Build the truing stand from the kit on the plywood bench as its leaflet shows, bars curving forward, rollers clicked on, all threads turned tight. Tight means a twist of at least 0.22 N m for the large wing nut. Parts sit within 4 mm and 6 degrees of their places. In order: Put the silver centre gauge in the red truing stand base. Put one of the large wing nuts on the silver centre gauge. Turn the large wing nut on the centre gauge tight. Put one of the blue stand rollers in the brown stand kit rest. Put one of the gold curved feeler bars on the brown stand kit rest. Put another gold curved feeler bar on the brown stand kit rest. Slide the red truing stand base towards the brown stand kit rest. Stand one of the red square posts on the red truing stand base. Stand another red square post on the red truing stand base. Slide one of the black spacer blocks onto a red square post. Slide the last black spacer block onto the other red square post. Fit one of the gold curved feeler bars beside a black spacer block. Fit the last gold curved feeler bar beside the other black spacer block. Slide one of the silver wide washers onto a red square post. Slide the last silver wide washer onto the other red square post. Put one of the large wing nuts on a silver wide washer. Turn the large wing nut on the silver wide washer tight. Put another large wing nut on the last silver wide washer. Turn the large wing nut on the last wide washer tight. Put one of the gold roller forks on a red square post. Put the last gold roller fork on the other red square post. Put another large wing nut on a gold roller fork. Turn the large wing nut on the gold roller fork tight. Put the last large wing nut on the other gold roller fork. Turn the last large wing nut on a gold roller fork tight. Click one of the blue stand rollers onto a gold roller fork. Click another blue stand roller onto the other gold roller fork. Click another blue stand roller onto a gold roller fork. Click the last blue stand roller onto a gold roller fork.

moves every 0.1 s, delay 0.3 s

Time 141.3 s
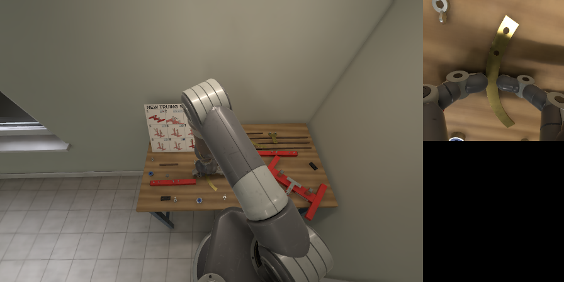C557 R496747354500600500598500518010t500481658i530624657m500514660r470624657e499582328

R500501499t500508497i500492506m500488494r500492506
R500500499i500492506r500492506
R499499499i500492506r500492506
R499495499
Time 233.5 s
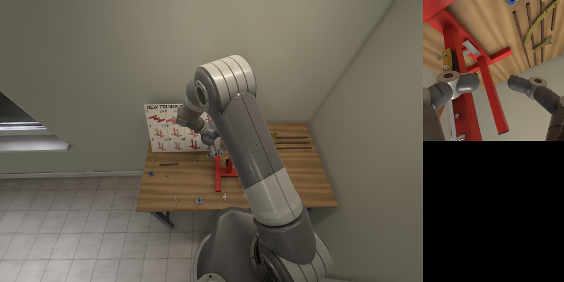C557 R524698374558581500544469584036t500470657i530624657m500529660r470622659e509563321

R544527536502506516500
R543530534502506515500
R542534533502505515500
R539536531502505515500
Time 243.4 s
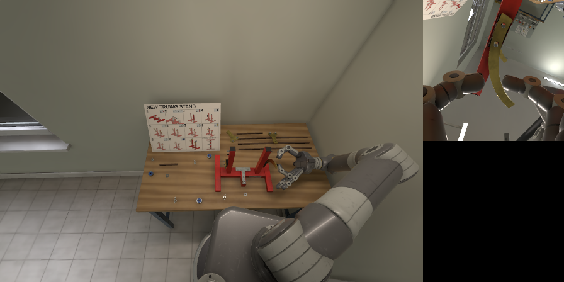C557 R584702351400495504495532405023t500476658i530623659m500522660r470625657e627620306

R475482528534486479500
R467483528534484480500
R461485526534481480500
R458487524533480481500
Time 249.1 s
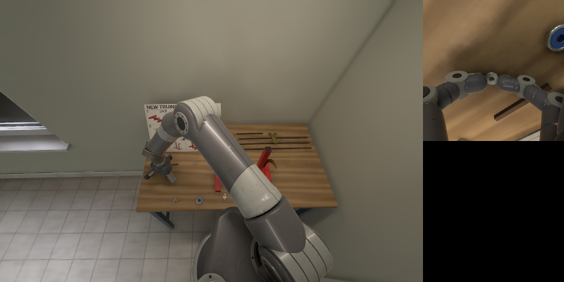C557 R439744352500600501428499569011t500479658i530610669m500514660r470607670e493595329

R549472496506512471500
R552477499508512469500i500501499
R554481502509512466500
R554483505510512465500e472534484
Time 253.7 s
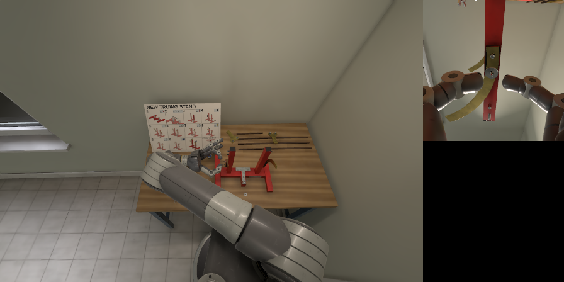C557 R515711355600500498502500600024t500475658i530615665m500522660r470614665e466629305

Ri500501499
Ri500501499r500501499
Ri500503497
hold
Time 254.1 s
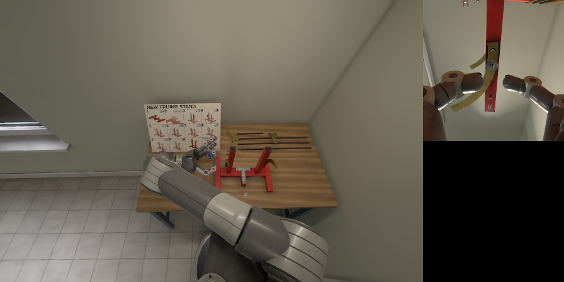C557 R509711355600500498502500600024t500475658i530624658m500523660r470623658e465632303

R499498499502500501500t500496500m500504500
R493492495510502503500
R488484489519505505500
R490471480524508507500
R495459472526509508500e492436482
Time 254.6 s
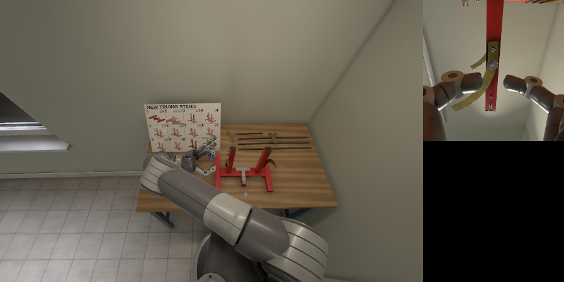C557 R509710355600501497503497600027t500473658i530622659m500524660r470624657e465631303

R502454468524509509500e496428479
R507454467522510509500e504427480
R513456469520511509500
R518460470518511509500
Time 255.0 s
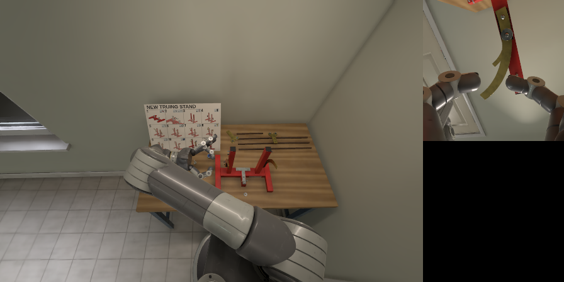C557 R505697345598515489515463591032t500471658i530622659m500526660r470624657e462612298

R522463471518511510500
R526469474518512512500
R530475477518513513500
R533481479518514514500
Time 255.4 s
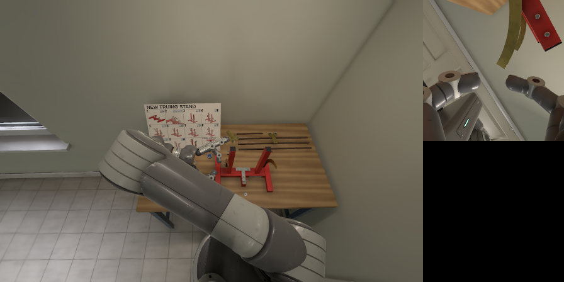C557 R511679332593533482535441573032t500471658i530622659m500526660r470624657e467581289

R538492481519516517500
R542504483521518520500
R540519489520519520500
R535531495517518520500
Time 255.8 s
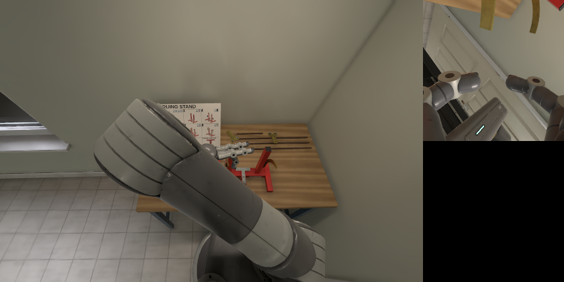C557 R524670322579557477560434545032t500471658i530622659m500526660r470624657e482554281

R529538499515516518500
R522540502513513516500
R517541504512511514500
R513539505510510512500
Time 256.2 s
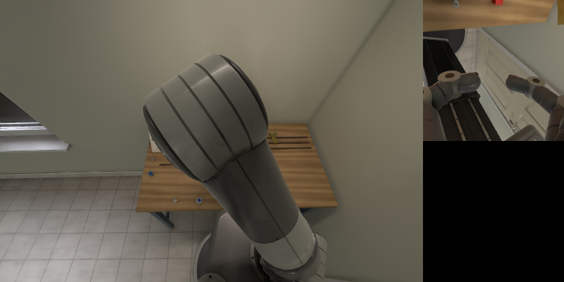C557 R540681317551583478586449507032t500471658i530622659m500527660r470624657e501539280

R509535505507508509500
R507533505506507508500
R506533505506507509500
R505533505506507509500
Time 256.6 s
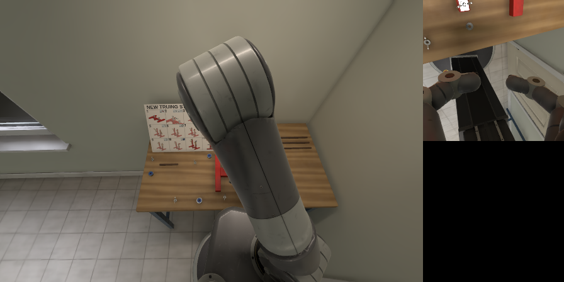C557 R547699319532594485593466484032t500471658i530622659m500527660r470624657e507542293

R504533505506506508500
R502534505506506508500
R501534504505507508500
R501534504505508508500
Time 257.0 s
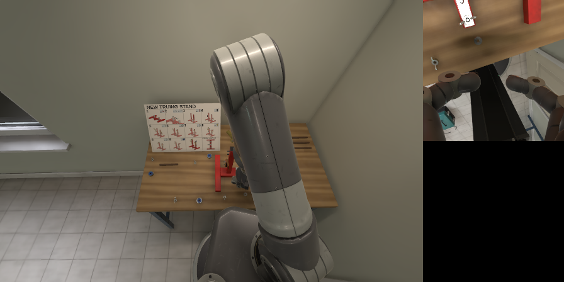C557 R549714321520598490593478471032t500471658i530622659m500527660r470624657e516549311

R500533505505508509500e554529531
R499526504505508509500e551525522
R498519502504507507500e545519514
R499510501502504504500e529511507
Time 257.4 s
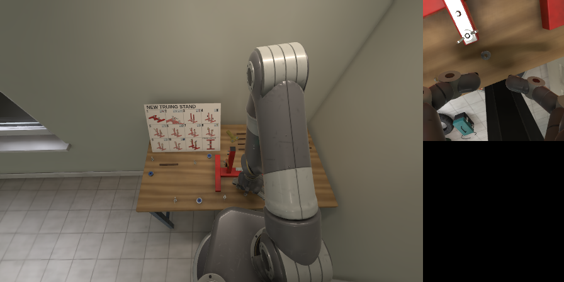C557 R550729323509600496591490459032t500471658i530622659m500527660r470624657e535560327

R499503500501501502500e512503502
R499500500e504500500
Re502500500
hold
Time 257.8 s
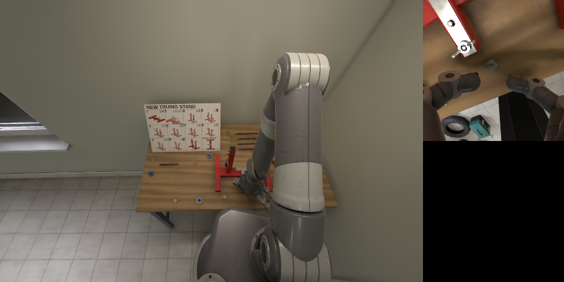C557 R549736324501600500587499451032t500471658i530622659m500527660r470624657e551568334

hold
R499512500t500507500i500503498m500496500
R499523500500499500500m500495500
R499524500m500495500
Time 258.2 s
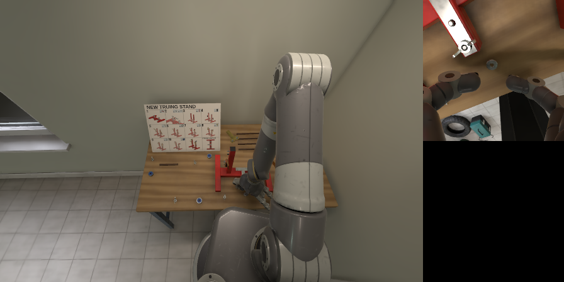C557 R549736324500600500587500451032t500471658i530622659m500527660r470624657e552568334

R499518500t500504500m500495500
R499512499m500495500
R500507500t500502500m500495500
Rt500503500m500495500
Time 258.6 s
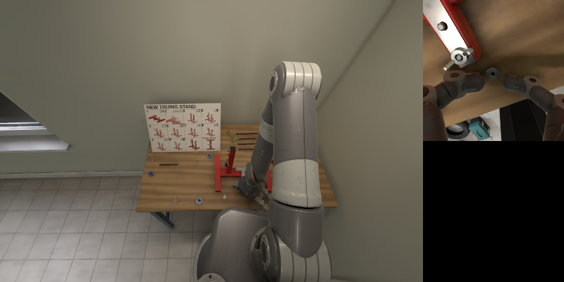C557 R549744324500600500588500452021t500477658i530624657m500522660r470624657e553576338

Rt500504500m500495500
Rt500504500m500495500
Rt500500499m500499499
R500501499t500501498i500498502m500496497r500498502
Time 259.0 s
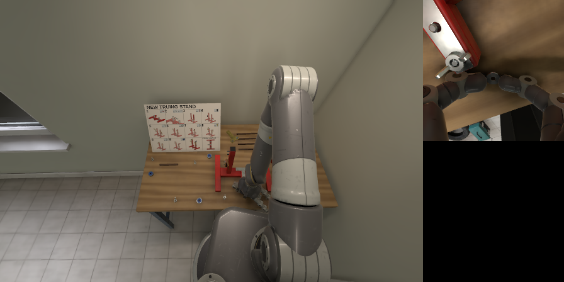C557 R549747324500600500588500452013t500480658i530624657m500516660r470624657e553580340

Rt500502497i500493506m500494496r500493506
Ri500493506m500495497r500493506
Rt500503499i500492506r500492506
Ri500492506m500495498r500492506
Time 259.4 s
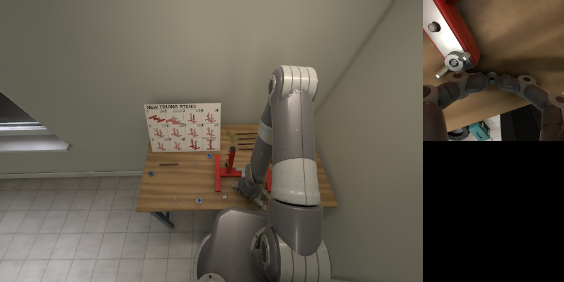C557 R549747324500600500588500452012t500480658i530624658m500515660r470624658e553580340

R500500500500500501500i500492506r500492506
Ri500492506r500492505
Rr500492505
hold
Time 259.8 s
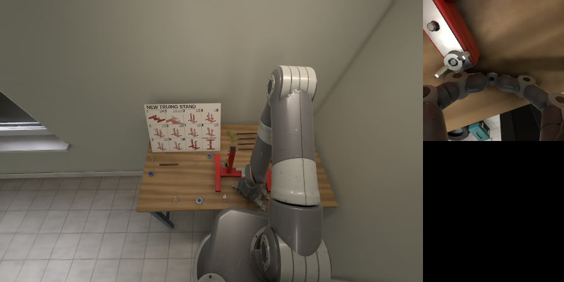C557 R549747324500600500588499452011t500480658i530618663m500515660r470614666e553580340

R499500501i500492505r500493504
R499498501
R499495502i500492505
R500490500i500492505r500494503
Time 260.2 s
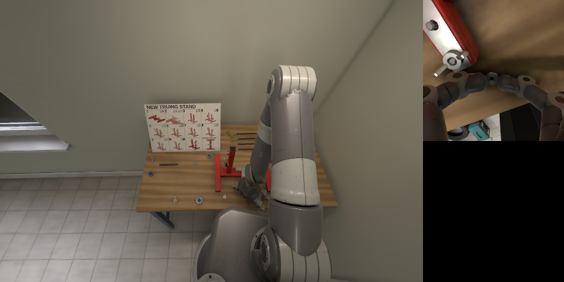C557 R549747324501600499588499452011t500480658i530616664m500515660r470608669e552580340

R506482493499506503500i500492505
R512477484497513504500i500492504
R518476480495516506500e545477479
R520478479493516508500
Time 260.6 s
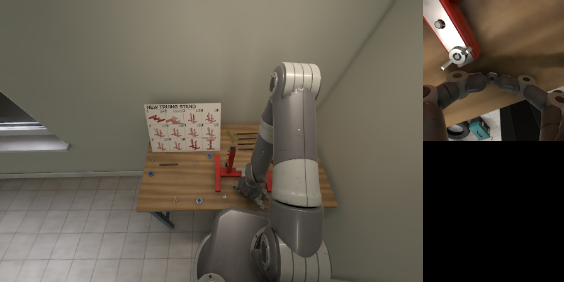C557 R549743323500600500587500451011t500480658i530607670m500515660r470602673e553577339

R521480480492516509500
R522482484492516509500
R521484490490515511500
R520485494489515513500
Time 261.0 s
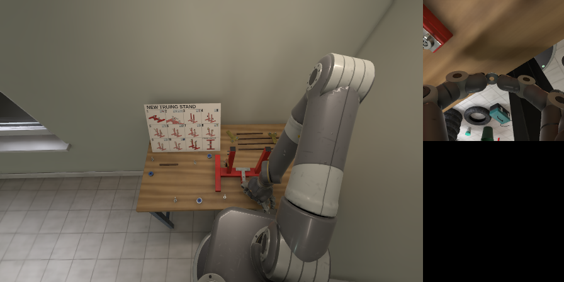C557 R556733315490599493573502432011t500480658i530600673m500515660r470601673e571567330

R521485496489515513500e539498469
R521486500488515515500e533505476
R519486506487515517500e532513482
R519487511486515519500e533521487
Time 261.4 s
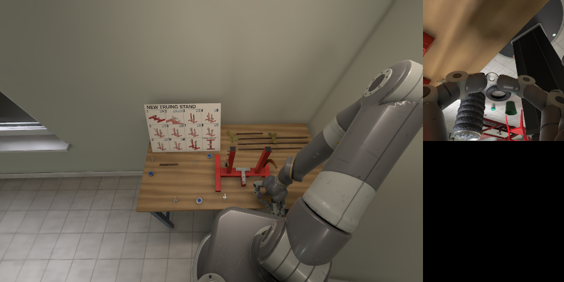C557 R565726310471594483554502416011t500480658i530600673m500514660r470601673e594563314

R519488516485515520500e535531490
R517490520484515521500e537540491
R515490525484515522500e540549488
R514491531485515524500e536556491
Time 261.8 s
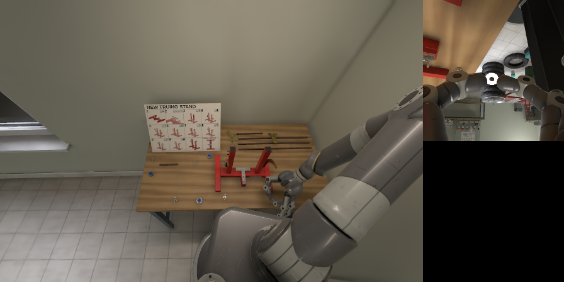C557 R573719313444579476534495406011t500480658i530600673m500514660r470601673e608567306

R513491536484516524500e527561499
R510492544484517525500
R506492553484518526500
R501493552486516523500
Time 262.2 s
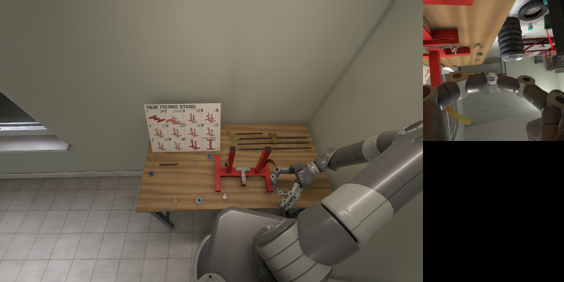C557 R579713325417550476516481403011t500480658i530600673m500514660r470601673e623586302

R496495546490514518500e502548505
R491497533494513514500e503534499
R490499521497511511500
R492500511498508507500
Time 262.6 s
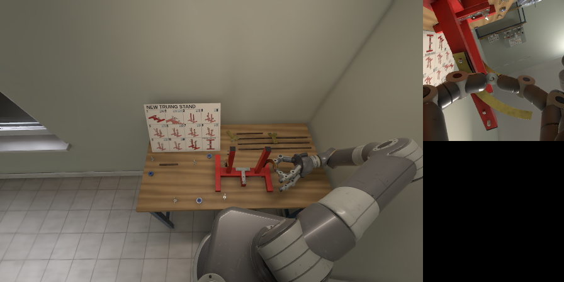C557 R581709346402515491503462408011t500480658i530600673m500514660r470601673e628612304

hold
hold
hold
hold
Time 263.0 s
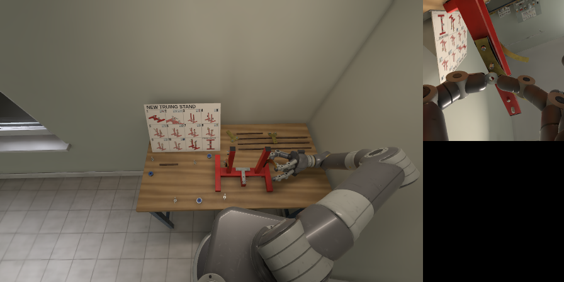C557 R578708354400502503496457410011t500480658i530600673m500514660r470601673e629622304

R499504499
R498506497500501500500
R498506497
R499505498
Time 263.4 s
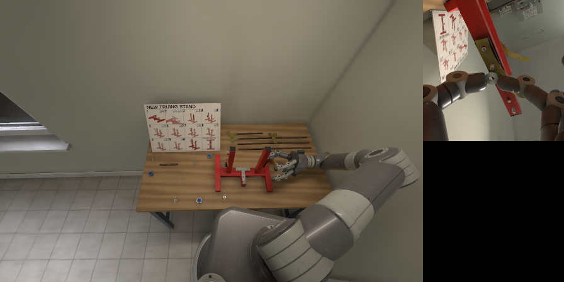C557 R578708354400502504496457410011t500480658i530600673m500514660r470601673e629622304

R499504499
R499502499
R498500499
R496500500
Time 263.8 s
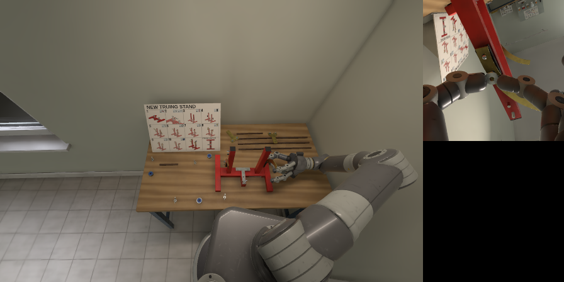C557 R577711353400501505495457410011t500480658i530600673m500514660r470601673e629624304

R495500500
R496500500
R496499500
R496499500
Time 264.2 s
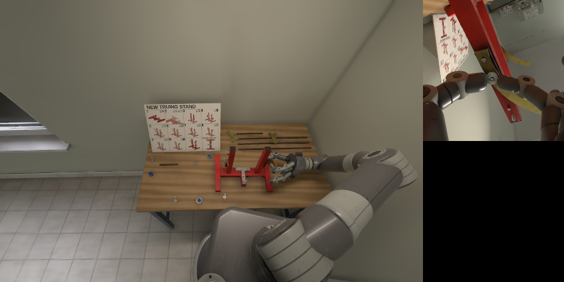C557 R576711353400502505495457410011t500480658i530600673m500515660r470601673e629624304

hold
hold
hold
hold
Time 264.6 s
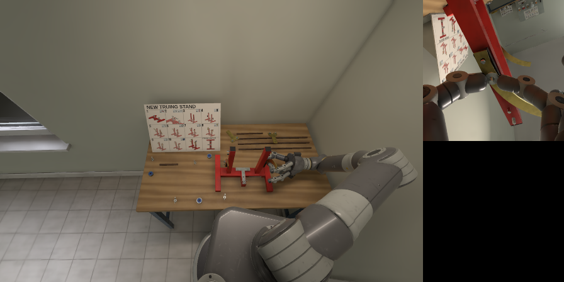C557 R574711353400502505495457410011t500480658i530600673m500514660r470601673e629623305

R499500500m500497499
Rt500501500m500499500
Rt500499500m500501500
R500500500t500497500m500503500
R502500500t500495500m500504500
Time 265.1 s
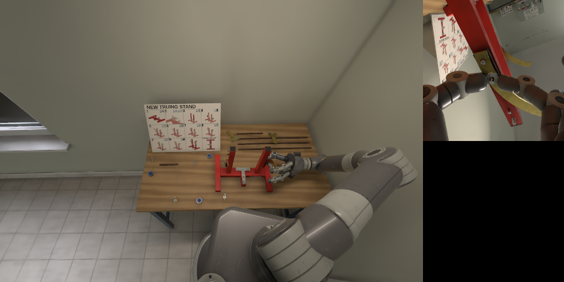C557 R574711353400502505495457410011t500480658i530600673m500515660r470601673e629623305

R505500500t500494500i500503498m500507500r500503498
R512500499t500497500i500512493m500506500r500513492
R518500499i500514492r500518489
R520500500i500517489r500517489
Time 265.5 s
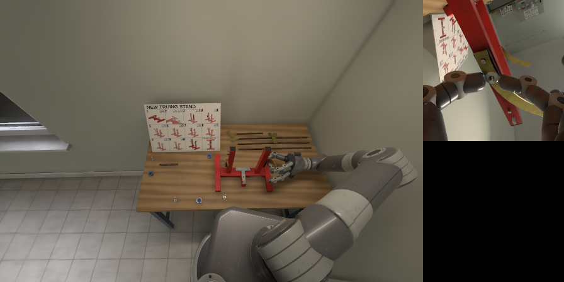C557 R575711353400502505495457410018t500477658i530600673m500518660r470601673e629623305

R517500500i500513491r500511492
R511500500i500509493r500505495
R506500500t500501500i500505496r500503497
Rr500503497
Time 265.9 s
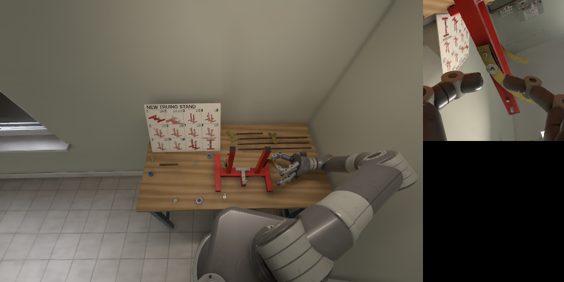C557 R582711353400502505495457410025t500474658i530617663m500523660r470620661e629625303

hold
Ri500501499
Rr500505496
R500499500502501499500t500496500m500504500e504500495
R502499500511501497500t500494500m500506500r500502498
